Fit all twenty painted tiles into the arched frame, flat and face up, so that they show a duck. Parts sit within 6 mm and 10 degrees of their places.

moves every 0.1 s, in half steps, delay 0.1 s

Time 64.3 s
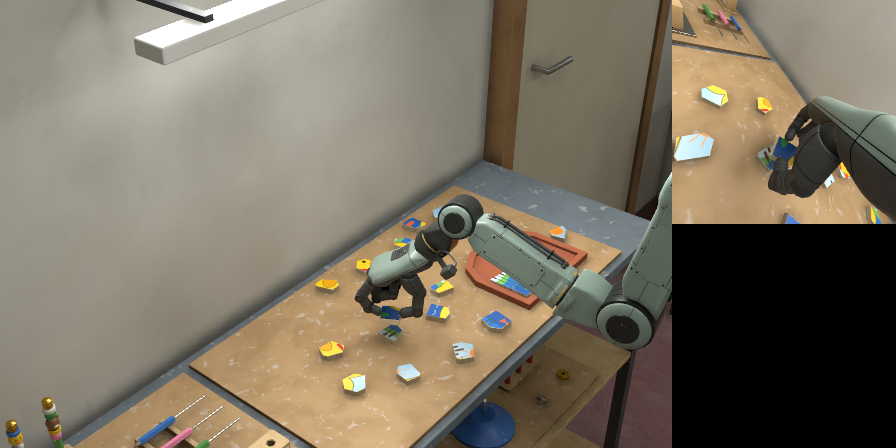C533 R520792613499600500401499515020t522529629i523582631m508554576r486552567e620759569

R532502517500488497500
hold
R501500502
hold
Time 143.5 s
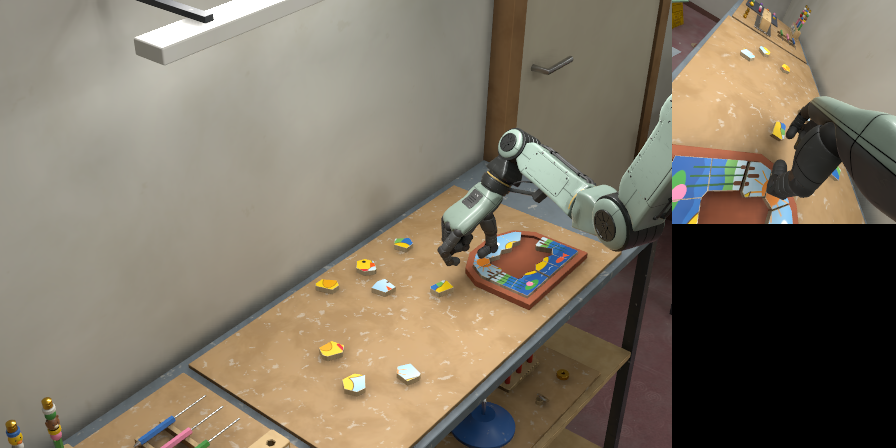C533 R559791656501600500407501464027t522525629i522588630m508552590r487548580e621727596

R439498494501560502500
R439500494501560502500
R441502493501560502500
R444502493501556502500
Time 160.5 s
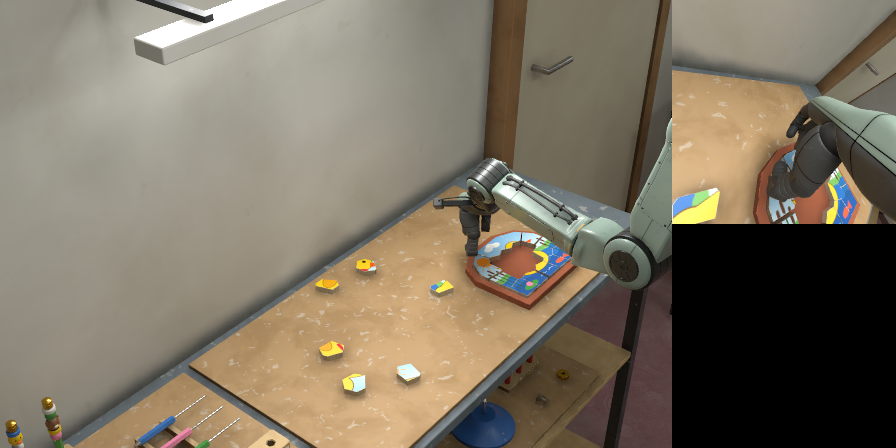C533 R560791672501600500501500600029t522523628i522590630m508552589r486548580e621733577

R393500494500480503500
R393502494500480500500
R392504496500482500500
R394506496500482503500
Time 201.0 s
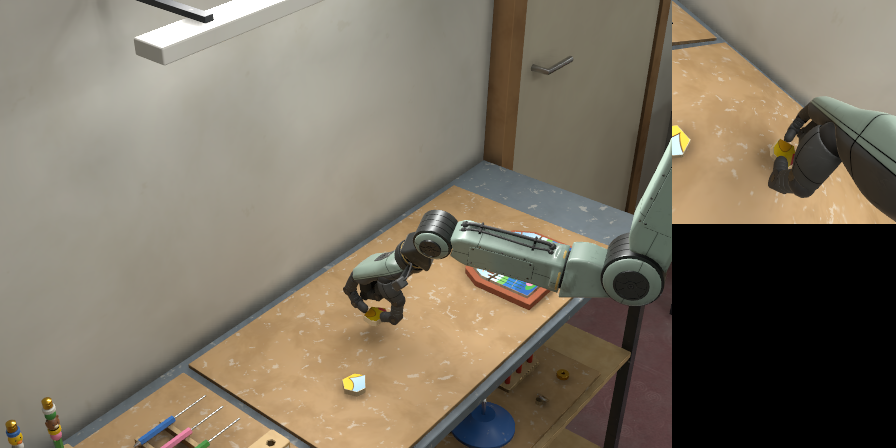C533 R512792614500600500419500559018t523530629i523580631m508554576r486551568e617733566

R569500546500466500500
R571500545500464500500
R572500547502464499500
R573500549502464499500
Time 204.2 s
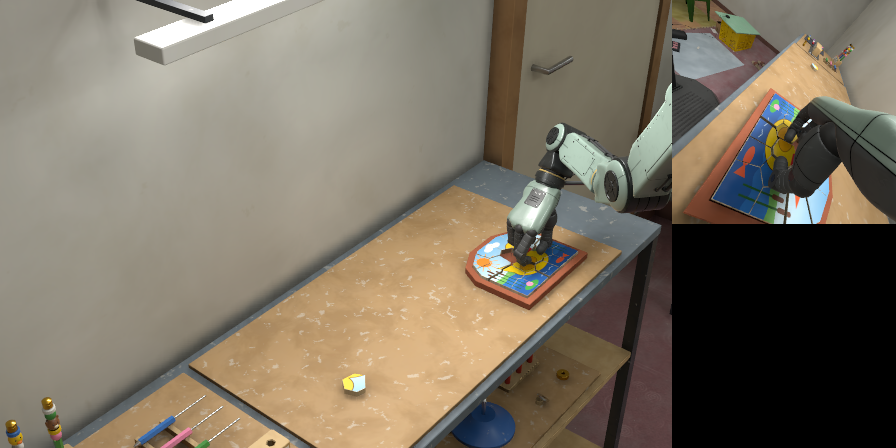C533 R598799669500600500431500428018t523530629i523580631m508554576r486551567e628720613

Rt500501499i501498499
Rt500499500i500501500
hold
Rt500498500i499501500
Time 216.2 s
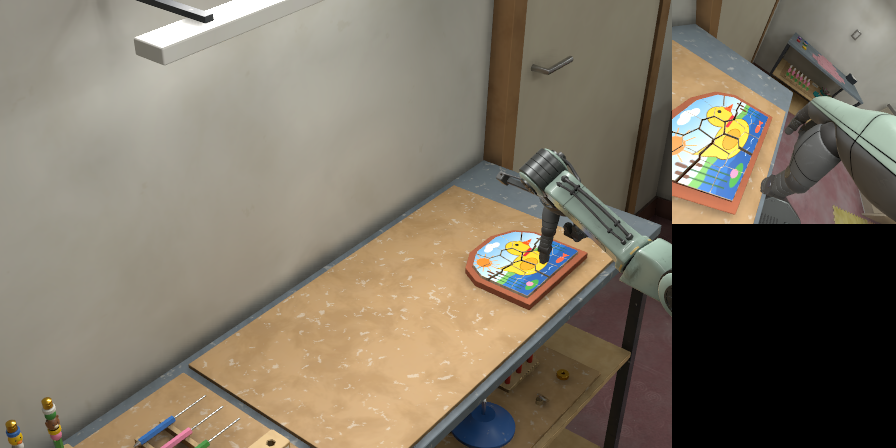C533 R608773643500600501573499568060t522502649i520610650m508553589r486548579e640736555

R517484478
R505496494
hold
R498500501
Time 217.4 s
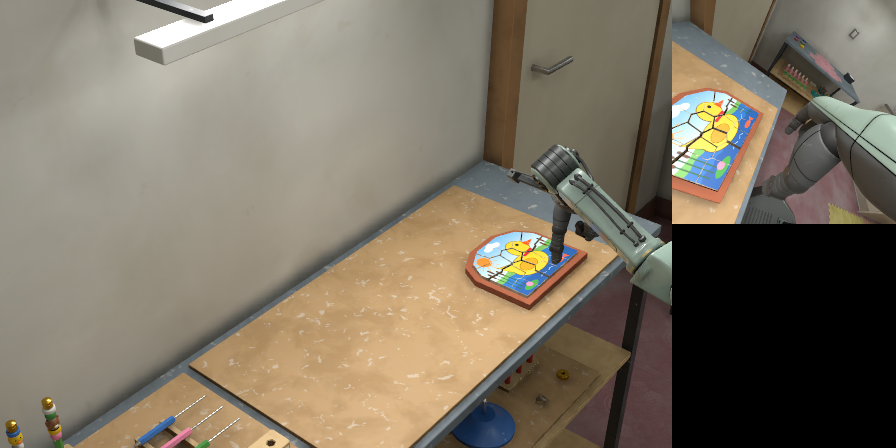C533 R611770639500600500573500568061t519502649i520611650m508553589r486548579e643735551

hold
hold
hold
hold
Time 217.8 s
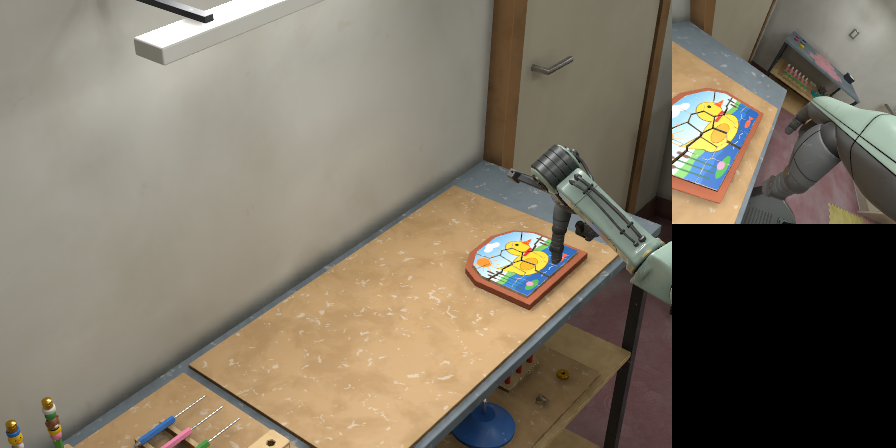C533 R611770639500600500573500568061t519502649i520611650m508553589r486548579e643735551

done
